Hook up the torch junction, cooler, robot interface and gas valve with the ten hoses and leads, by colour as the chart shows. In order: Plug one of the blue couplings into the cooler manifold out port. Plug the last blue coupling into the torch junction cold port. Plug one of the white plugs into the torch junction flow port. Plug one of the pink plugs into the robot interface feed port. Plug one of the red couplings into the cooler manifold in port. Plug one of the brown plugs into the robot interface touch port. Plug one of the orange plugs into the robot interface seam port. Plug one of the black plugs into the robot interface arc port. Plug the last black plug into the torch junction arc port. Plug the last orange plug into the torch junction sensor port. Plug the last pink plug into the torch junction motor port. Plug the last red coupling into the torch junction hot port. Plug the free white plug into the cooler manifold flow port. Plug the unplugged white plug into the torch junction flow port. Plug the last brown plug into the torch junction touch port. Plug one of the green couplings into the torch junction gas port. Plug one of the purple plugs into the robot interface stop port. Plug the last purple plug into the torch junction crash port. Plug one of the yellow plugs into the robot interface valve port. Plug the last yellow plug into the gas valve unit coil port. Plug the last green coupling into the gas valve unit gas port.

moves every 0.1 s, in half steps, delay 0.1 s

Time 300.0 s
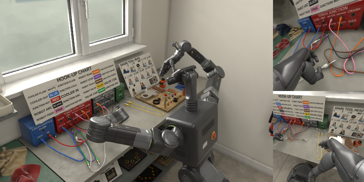C529 R559668613485579440430534563096t515488623i521606624m504606625r487607622l472604602e645670621 L458742536499597523600500505008t518470606i518437608m506457575r490460566l479461560e463667455

L500540500e489542505
L500524498502500500500
L500516498
hold
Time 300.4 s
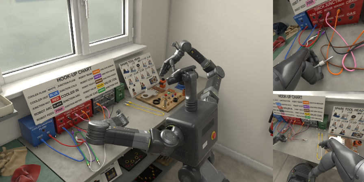C529 R559668613485579440430534563096t515488623i521606624m504606625r487607622l472604602e645671621 L457751537499597523600500504008t518470606i518437608m506457575r490460566l479461560e461674457

hold
hold
L501494498t500497500i500503500
L501492496t500495500i500505500
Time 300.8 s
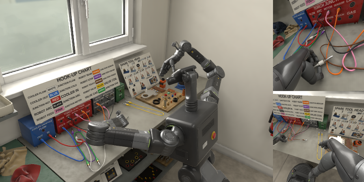C529 R559668613485579440430534563096t515488623i521606624m504606625r487607622l472604602e645671621 L457752537499597523600500504008t518470606i518437608m506457575r490460566l479461560e461674457

Li500505500
L500496498i501505500
Lt500498500i501505500
Li501505500
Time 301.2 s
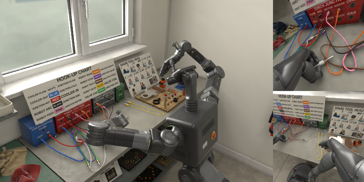C529 R559668613485579440430534563096t515488623i521606624m504606625r487607622l472604602e645671621 L457751537499597523600500504000t518465606i519442608m506457575r490460566l479461560e461674457

Lt500498500i500505500
L501498496t501495496i501507495m500500498r500500498l500500499
L501496485t502487492i503512491m500500497r500500497l500500497
L502496473t503482487i504516486m500500497
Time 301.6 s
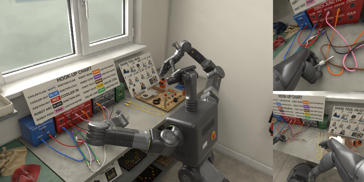C529 R559668613485579440430534563096t515488623i521606624m504606625r487607622l472604602e645671621 L457751536499597523600500504000t518464606i519446608m506457573r490460565l479461559e461674457

L502496458t502483490i504516490m500500497r500500497l501500497
L502494450t501488494i502512493m500500497r500500497l501499497
L503484452t501489495i502511494m500500497
L502468465i502512493m500500497r500500497l500500498
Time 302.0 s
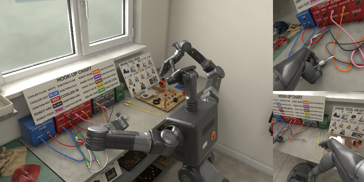C529 R559668613485579440430534563096t515488623i521606624m504606625r487607622l472604602e645671621 L458750529499597523600500504000t518463605i520447607m506457570r491460562l480461555e462675449

L501442477t501488494m500500497r499500497l500500498
L501420485
L502404489m500500497r500499497l500499498e520462471
L502402489e521462474
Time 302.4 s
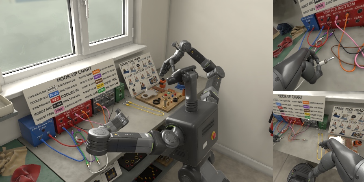C529 R559668613485579440430534563096t515488623i521606624m504606625r487607622l472604602e645671621 L458738524499597523600500504000t518463606i520447608m506457566r490460559l479460553e464672441

L502412491498500500500e517464477
L502432491i502513492m500499498r499499499l500499499
L501460494
hold
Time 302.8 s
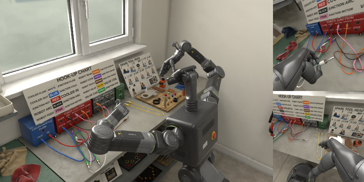C529 R559668613485579440430534563096t515488623i521606624m504606625r487607622l472604602e645671621 L458723523499597523600500504000t517463606i519447608m506456564r490459557l479459551e468665436

L500496498t502487493m500499499r500498499
hold
hold
hold
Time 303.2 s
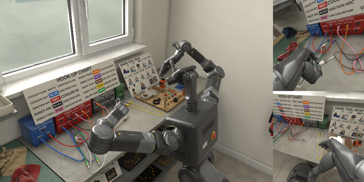C529 R559668613485579440430534563096t515488623i521606624m504606625r487607622l472604602e645671621 L458722523499597523600500504000t517463606i519447608m506455562r490457556l478459551e468665436

hold
hold
B504504500
B514512500
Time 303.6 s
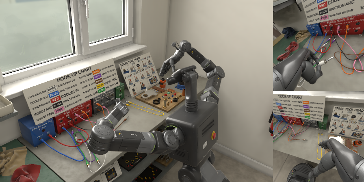C529 R559668613485579440430534563096t515488623i521606624m504606625r487607622l472604602e645671621 L458722523499597523600500504000t517463606i519447608m506455562r490457556l478459551e468665436

B526521500
B533527500
B531527500
B523520500
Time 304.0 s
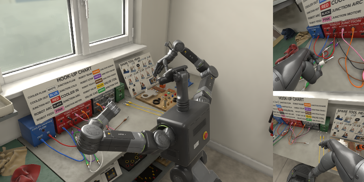C529 R544668613485579441430534563096t515488623i521606624m504606625r487607622l472604602e633670621 L443722523499597523600500504000t517463606i519447608m506455562r490457556l478459551e456665435

hold
hold
hold
hold
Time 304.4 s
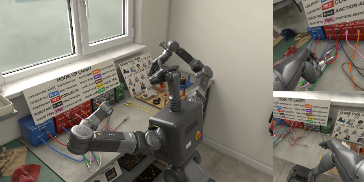C529 R540668613485579441430534563096t515488623i521606624m504606625r487607622l472604602e626671620 L439721523498597523600501504000t517463606i519447608m506455562r490457556l478459551e448665435

L492506500500500498500
hold
hold
hold
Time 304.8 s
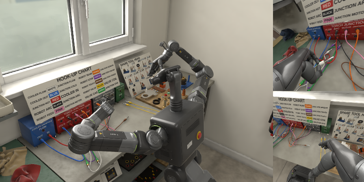C529 R539668613485579440430534563096t515488623i521606624m504606625r487607622l472604602e626671621 L438722523499597523600500504000t517463606i519447608m506455562r490457556l478459551e449665436

hold
hold
hold
L499484494502498500500
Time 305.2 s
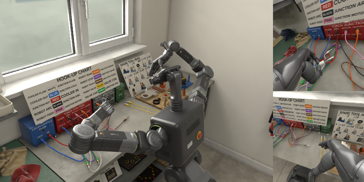C529 R539668613485579440430534563096t515488623i521606624m504606625r487607622l472604602e626671621 L439722523499597523600500504000t517463606i519447608m506455562r490457556l478459551e449665436

L497466486504494501500
L494438477508488500500
L493416469511482502500
L489390462513478501500
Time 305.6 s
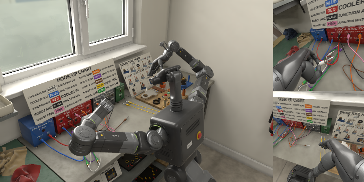C529 R539668613485579440430534563096t515488623i521606624m504606625r487607622l472604602e626671621 L438714520498596526600500509000t517463606i519447608m506455562r490457556l478459551e450665433

L486378458515474503500t502486492i503514490e527478465
L479382454515474503500t503483490i504516488e527480467
L468398454513472503500t503481488i504518486
L448434453509474502500t503478486i505520484
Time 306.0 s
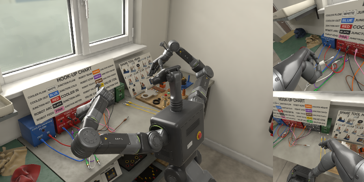C529 R539668613485579440430534563096t515488623i521606624m504606625r487607622l472604602e626671621 L434692512491593535597500526000t517463606i519447608m506455562r490457556l478459551e455661426

L427468452505472503500t504476484i506522482
L406506451502472501500t504474481i506524479
L392532452498472500500t504477483i506523481
L388554461495472497500t504477484e492518500
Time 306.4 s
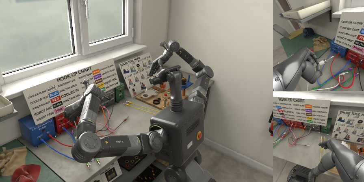C529 R539668613485579440430534563096t515488623i521606624m504606625r487607622l472604602e626671621 L419687503484592535590499543000t517462606i519447608m506455562r490457556l478459551e456664422

L395564476493472498500l500499500
L409576499488470495500t504474481i506525479
L418590520486470491500i506525478
L427600540483468488500
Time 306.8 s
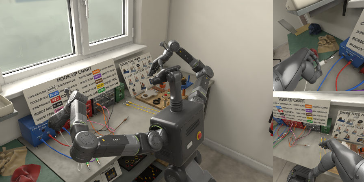C529 R539668613485579441430534563096t515488623i521606624m504606625r487607622l472604602e626671621 L398701499481595526580499560000t517462606i519447609m506455562r490457556l478458551e453666425

L436604552483470488500
L446598558485472487500
L454590558489476488500
L466572555494484493500
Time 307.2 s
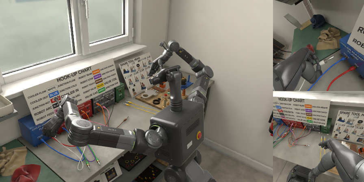C529 R539668613485579441430534563096t515488623i521606624m504606625r487607622l472604602e626671621 L386720509487598512567500575000t517462606i519447609m506455562r490457556l478458551e445666448

L477556549497490497500
L488536536498494500500
L493520522t504475482i506524479
L497508511t503479486i505521484m500500499r500500499l500500499
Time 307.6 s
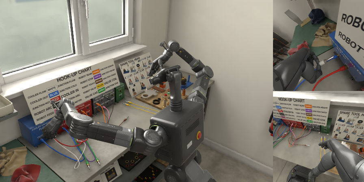C529 R539668613485579440430534563096t515488623i521606624m504606625r487607622l472604602e626671621 L382731517489599509561500579000t517462606i519447609m506455562r490457556l478458551e442670464

L499502504t503483489i504518487m500499498r500499498
L500500502502500500500t502487492i503514490
Lm500500501r499500500
hold
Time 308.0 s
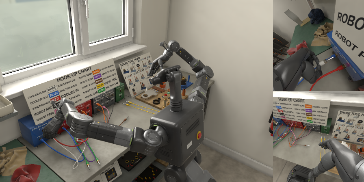C529 R539668613485579440430534563096t515488623i521606624m504606625r487607622l472604602e626671621 L381732518489599509561500579000t517462606i519447609m506454561r490456554l478458550e442671466

L501498498
hold
L500498498
L495496503498500499500
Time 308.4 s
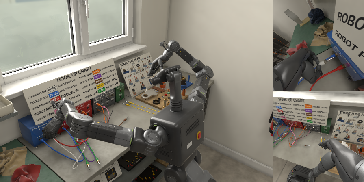C529 R539668613485579440430534563096t515488623i521606624m504606625r487607622l472604602e626671621 L381732518489599509561499579000t517462606i519447609m506455562r489457555l478458550e442671466

L490496509497500497500
L486496512497500497500
L484498512
L486498512
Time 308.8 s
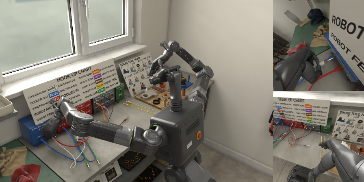C529 R539668613485579440430534563096t515488623i521606624m504606625r487607622l472604602e626671621 L379732520490599508561500579000t517462606i519447609m506455562r489457555l478458550e442672470

L490498509500500500500
L490496509
L491496506
L493498506500500500500
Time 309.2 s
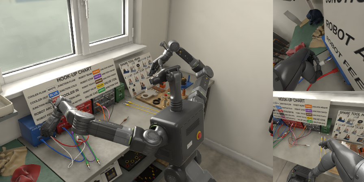C529 R539668613485579440430534563096t515488623i521606624m504606625r487607622l472604602e626671621 L376732522491599507561500579000t517462606i519447609m506455562r489457555l478458550e442673474

L495498503
hold
Lt502485491i503515489r500500501l501500501
Lt503482489i504518487
Lt503480487i504520485
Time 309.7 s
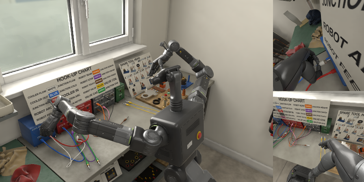C529 R539668613485579440430534563096t515488623i521606624m504606625r487607622l472604602e626671621 L376731523491599507561500580000t517462606i519447609m506455562r489457556l478458550e442674476

Lt504477483i505523481
L498498500503500503500t504474481i506524478
L495496503506500507500t504474480i506525477
L489496507506500509500t505474480
L488494509506500509500
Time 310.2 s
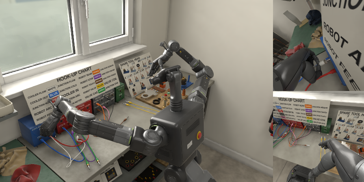C529 R539668613485579440430534563096t515488623i521606624m504606625r487607622l472604602e626671621 L375732523489599509561500580000t517462606i519447609m506455562r489457556l478458551e442674476

L488496511506500507500
L488494511
L487494513503500505500
L485494514
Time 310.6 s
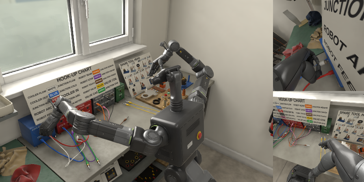C529 R540668613485579441430534563096t515488623i521606624m504606625r487607622l472604602e626671621 L374731525485598511560500580000t517462606i519447609m506455562r489457556l478458551e442674476

L487496513
hold
hold
hold
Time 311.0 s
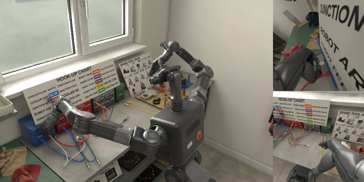C529 R539668613485579440430534563096t515488623i521606624m504606625r487607622l472604602e626671621 L372731526484598512560500580000t517462606i519447609m506455562r489457556l478458551e442675478

L493496506
L487498507
L488498509
L487498507
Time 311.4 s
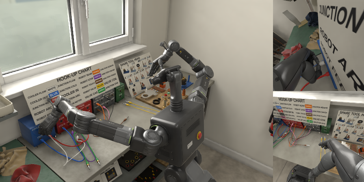C529 R540668613485579441430534563096t515488623i521606624m504606625r487607622l472604602e626671621 L372731526484598512560500580000t517462606i519447609m506455562r489457556l478458551e443675479

L489498505
L492498502
L498498499
L501498496502500501500
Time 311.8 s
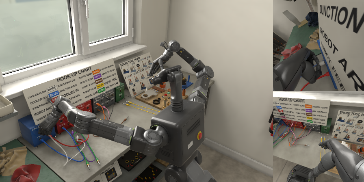C529 R540668613485579441430534563096t515488623i521606624m504606625r487607622l472604602e626671621 L372731526484598512560500580000t517462606i519447609m506455562r489457556l478458551e443675479

hold
L501498498
hold
hold
Lt505476482i506524480
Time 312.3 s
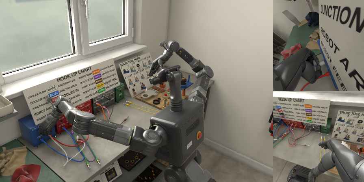C529 R539668613485579440430534563096t515488623i521606624m504606625r487607622l472604602e626671621 L372731526483598513560500580000t517462606i519447609m506455562r489457556l478458551e442674477

L500498500t503482488i504517486m500500502r500501501l500501501
Lt502496497i501503495m500502507r500501504l501502505
Lt501505500i499492499m500503508r501504507
Lt501508501i499490499m500501508r501502508l500501504
L500496498t501508502i499490500m500500505
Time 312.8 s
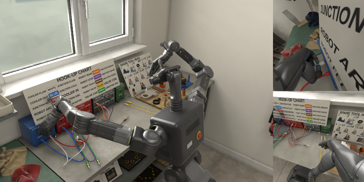C529 R539668613485579440430534563096t515488623i521606624m504606625r487607622l472604602e626671621 L372731526483598513560500580000t517463606i519445608m506457568r490459560l478460555e442674477

L501486498t501507501i499495500m500499503l500500502e503486505
L505470495500502500500t500501499i500499500m500500502r500500502e503480497
L521450485500510500500t500499499i500502500
L541442472500518500500l500500501
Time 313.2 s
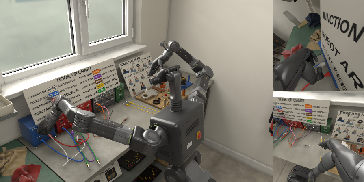C529 R539668613485579440430534563096t515488623i521606624m504606625r487607622l472604602e626671621 L372728526483598513561500579009t518470607i518436608m506457573r490460566l478460558e443672477

L571452462500528500500l501501502
L597470460500538500500
L619492472502544500500
L628506484502546500500
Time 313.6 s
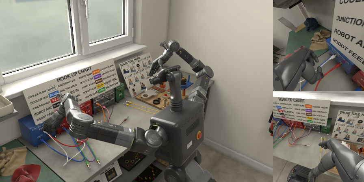C529 R539668613485579440430534563096t515488623i521606624m504606625r487607622l472604602e626671621 L384720521485598516573500568007t518469606i518437608m506457574r491460567l479461559e444665459

L632514491500546498500
L632516493500546498500e515504435
L624518495500544498500
L616526495500544498500
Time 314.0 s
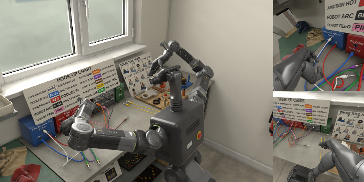C529 R539668613485579440430534563096t515488623i521606624m504606625r487607622l472604602e626671621 L412723518491597520592501539007t518469606i518437608m506457574r491460567l479461559e446666442

R501498498 L585544496500540498500
L552562496501538498500
L524578498501534498500
L508580498502530500500e497552478
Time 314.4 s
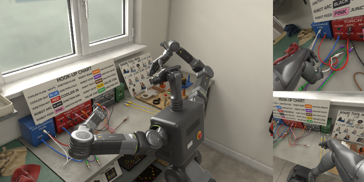C529 R539668613485579440430534563096t515488623i521606624m504606625r487607622l472604602e626670621 L427732518497597522599500513007t518469606i518437608m506457574r491460567l479461559e448670434

L501570498500522500500e497544486
L500554498500512500500
L500540498500506500500
L500530500
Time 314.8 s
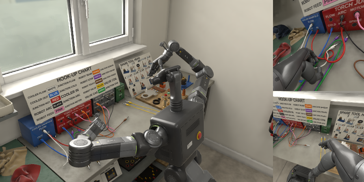C529 R539668613485579440430534563096t515488623i521606624m504606625r487607622l472604602e626671621 L428746518500598522600500500007t518469606i518437608m506457574r491460567l479461559e447678431

L501520498
L502512500
hold
L500502498
